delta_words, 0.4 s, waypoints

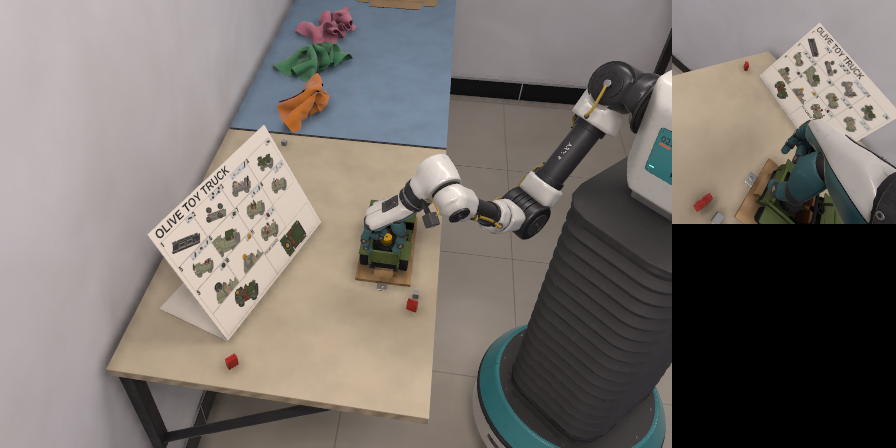R 93 957 903, 1 100 0, -100 1 4, 27, tips 15 17 124, 15 74 125, 6 43 74, -10 40 66, -22 39 60. Base. Camera 1877, -1 70 72, 100 1 0

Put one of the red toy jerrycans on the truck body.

R left 3 near 13 tipaway 1 cw 5 tipleft 1 close 3t500502501i500499500m500500501r501500500l500500499 B500500500
